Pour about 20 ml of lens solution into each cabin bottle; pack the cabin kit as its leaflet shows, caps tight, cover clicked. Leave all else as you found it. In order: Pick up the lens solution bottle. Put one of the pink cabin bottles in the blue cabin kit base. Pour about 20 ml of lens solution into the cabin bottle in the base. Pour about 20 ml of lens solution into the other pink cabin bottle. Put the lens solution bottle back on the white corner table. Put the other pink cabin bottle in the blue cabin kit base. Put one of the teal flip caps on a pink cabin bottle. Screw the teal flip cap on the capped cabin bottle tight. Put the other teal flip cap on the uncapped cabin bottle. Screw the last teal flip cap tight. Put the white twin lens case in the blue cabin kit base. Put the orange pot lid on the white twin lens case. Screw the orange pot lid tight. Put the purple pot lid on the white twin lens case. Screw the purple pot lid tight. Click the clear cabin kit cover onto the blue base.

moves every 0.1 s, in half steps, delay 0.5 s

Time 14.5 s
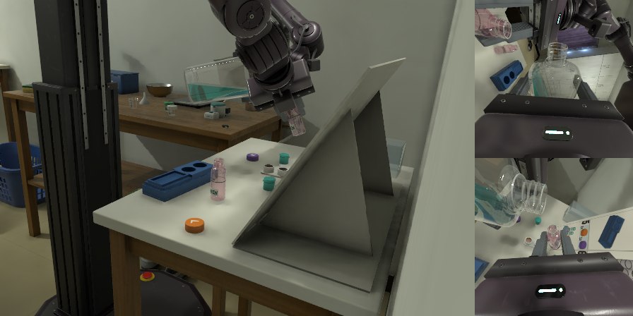C518 R528537436539561569590459485026e451444359 L501521440440506421479403509082e507461536

hold
hold
L496498499
hold
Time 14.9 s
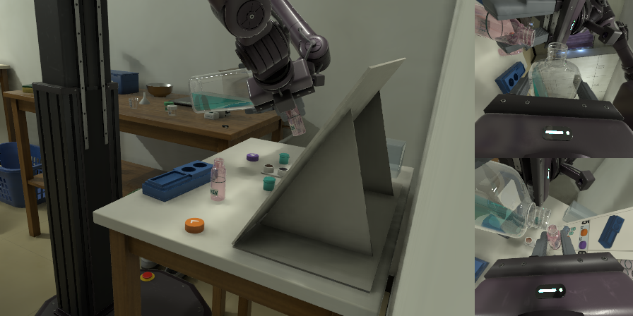C518 R528537437539561569590459485026e451444358 L503526439439505421480402509082e510462529

hold
hold
hold
L497496501501502503500
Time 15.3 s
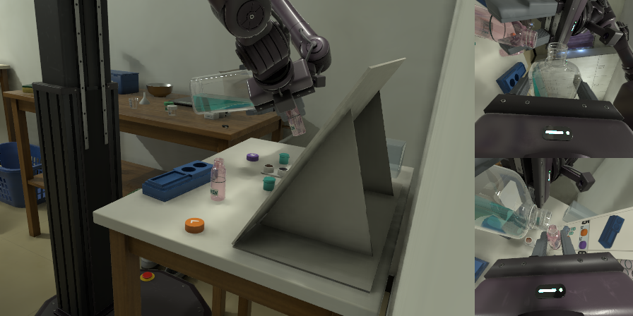C518 R528537437539561569590459485026e451444358 L503526439439505421480402509082e510462529

L499498502501502504500
L500498500501500504500
L500498500502500505500
L500496500504500508500
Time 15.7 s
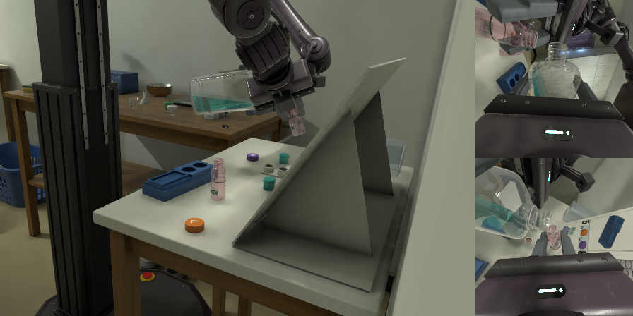C518 R528537437539561569590459485026e451444358 L503526439439505421480402509082e510462529

L500496500506500508500
L500496500506500508500
L502494501505500510500
L502494501505500510500
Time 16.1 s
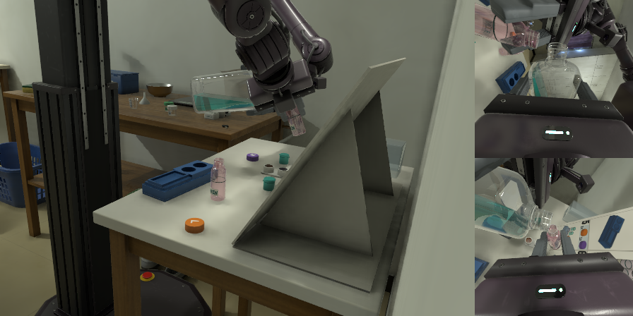C518 R528537437539561569590459485026e451444358 L504526439439504421483402509082e511462527

L502496501505500510500e511494491
L500496500505500510500
L500494500504500508500
L500494500502500507500
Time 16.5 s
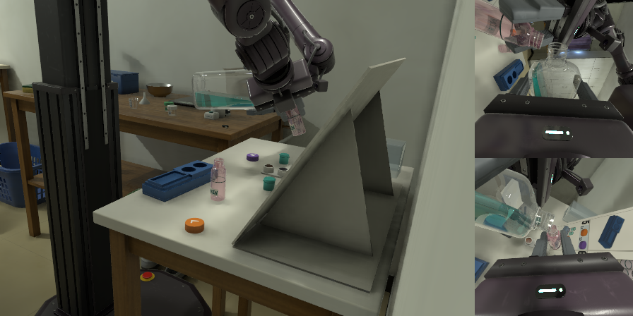C518 R528537437539561569590459485026e451444358 L505526439438503421490401505082e512462526

L500496500502500505500e508494494
L498496499502500505500
hold
hold
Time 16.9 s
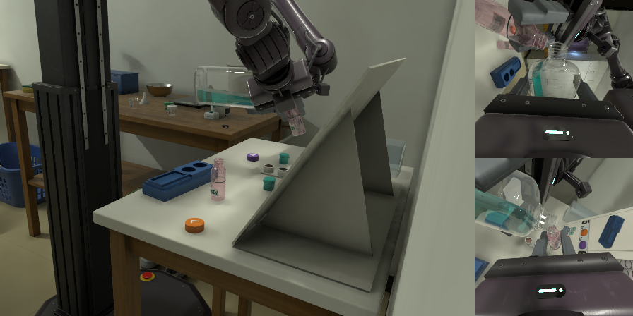C518 R528537437539561569590459485026e451444358 L506525440438501421496400502082e513461525

hold
hold
hold
hold
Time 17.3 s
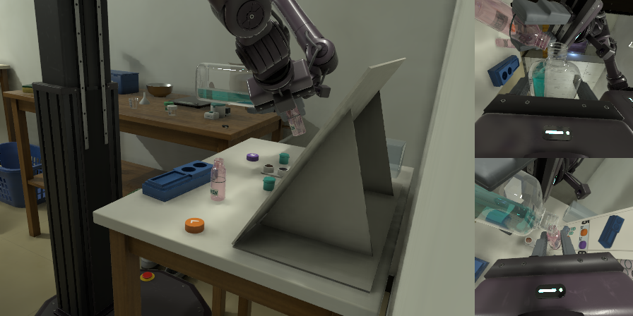C518 R528537437539561569590459485026e451444358 L506525440438500421500400500082e514461525

hold
hold
hold
L496496499501500503500
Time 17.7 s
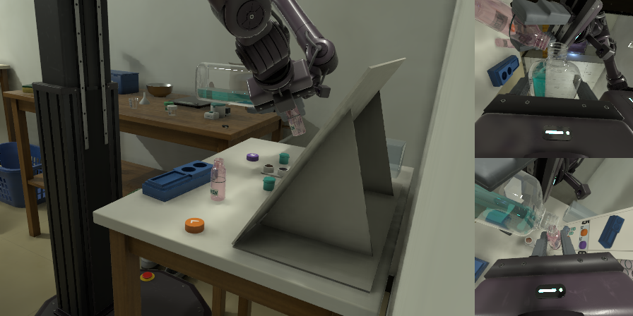C518 R528537437539561569590459485026e451444358 L506525440438500421500400500082e514461525

hold
hold
L497496501501500503500
L497494501503500503500
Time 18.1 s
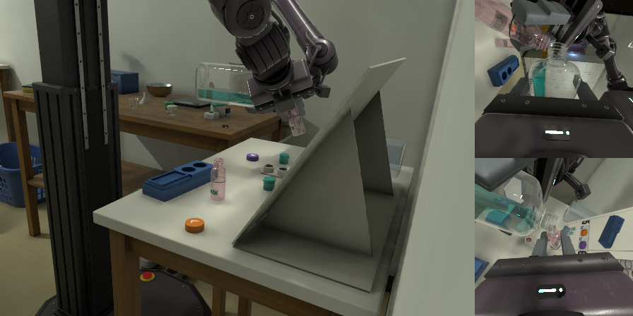C518 R528537437539561569590459485026e451444358 L506525440438500421500400500082e514461525

L498494499502500505500
L496494499502500505500
L496494499502500505500
L497494501502500505500
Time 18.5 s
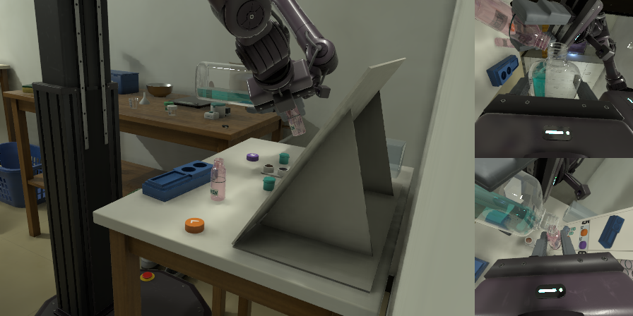C518 R528537437539561569590459485026e451444358 L506525440438499421501400500082e514461525

L498494499502500505500
hold
L496496499501500503500
hold
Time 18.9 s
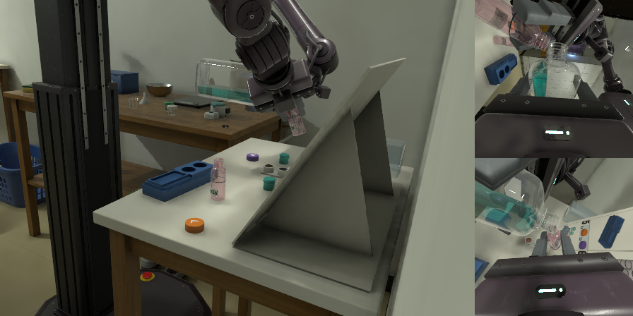C518 R528537437539561569590459485026e451444358 L506524440438499421504400498082e514461525

hold
hold
hold
hold
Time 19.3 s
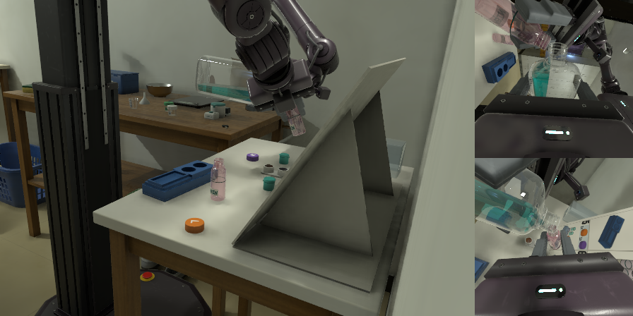C518 R528537437539561569590459485026e451444358 L507523440438498421507400496082e514461525

hold
hold
hold
L498496499
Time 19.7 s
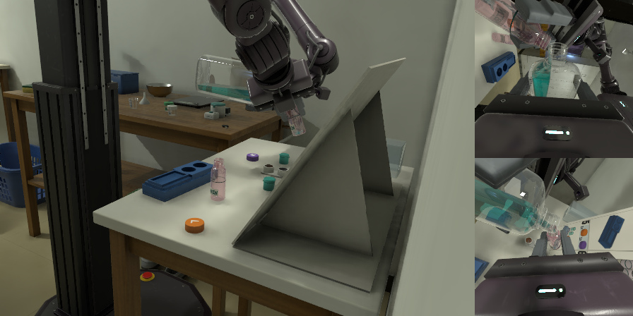C518 R528537437539561569590459485026e451444358 L507523440438498421508400496082e514461525

L498496499501500503500
hold
hold
L496496501500500500500
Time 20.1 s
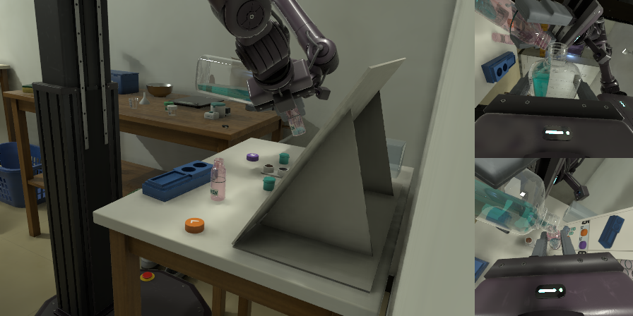C518 R528537437539561569590459485026e451444358 L507523440438498421508400496082e514461525

hold
L496498501501500498500
L496498499
hold
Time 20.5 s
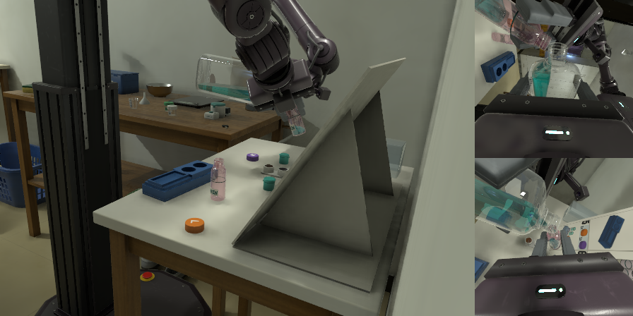C518 R528537437539561569590459485026e451444358 L507523440438498421508400496082e514461524

hold
hold
L496498499498500499500
hold
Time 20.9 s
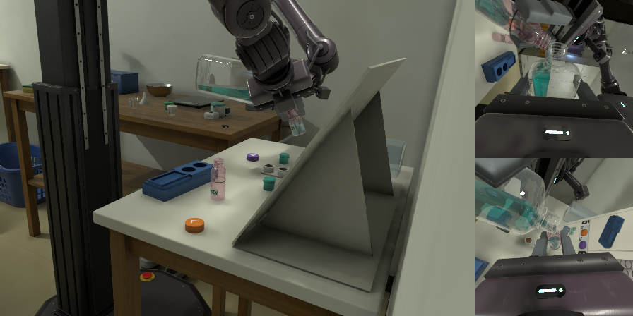C518 R528537437539561569590459485026e451444358 L507523440438499421507400496082e514461525

hold
hold
hold
hold
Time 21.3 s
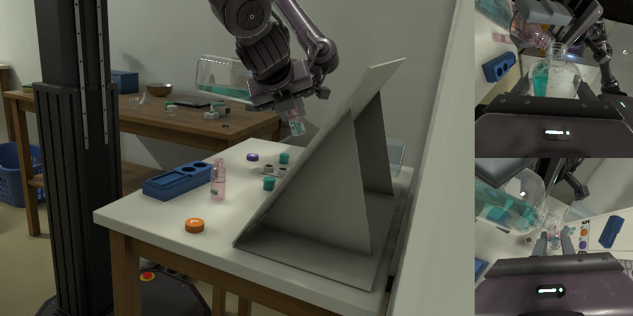C518 R528537437539561569590459485026e451444358 L507523440438498421507400497082e514461525

L496496501
hold
L496498501
hold
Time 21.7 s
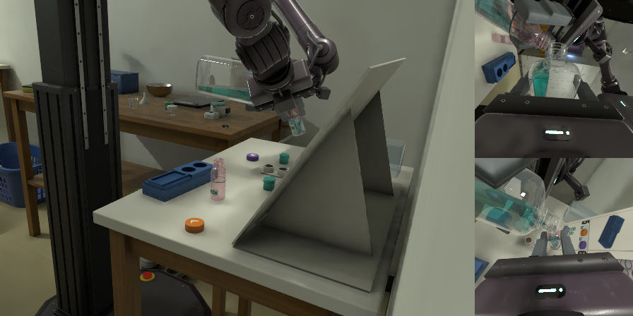C518 R528537437539561569590459485026e451444358 L507523439438498421507400497082e514461524

hold
hold
L496500501498500495500
L496504501495500490500
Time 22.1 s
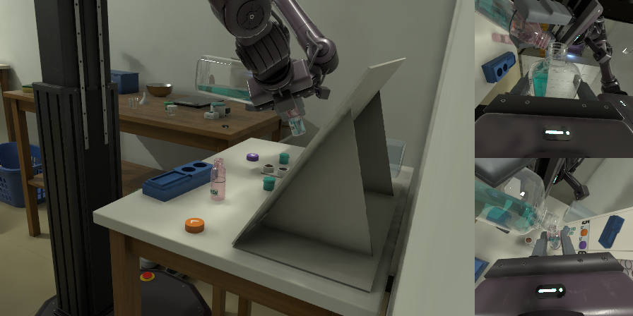C518 R528537437539561569590459485026e451444358 L506523440438498421507400497082e514461525

L496506501494500487500
L496504501493500485500
L496504501494500485500
L496502501496500488500
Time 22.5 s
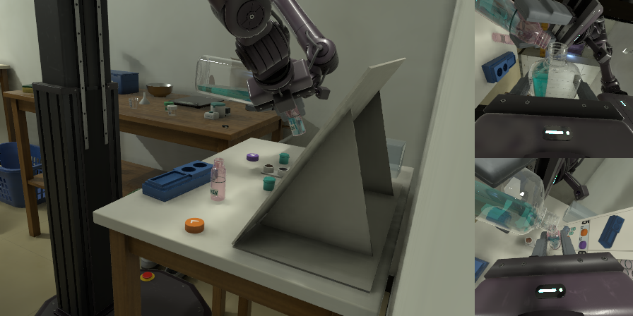C518 R528537437539561569590459485026e451444358 L506524440438499421505400498082e514461525

L496500501496500492500
L496498501497500497500
hold
hold
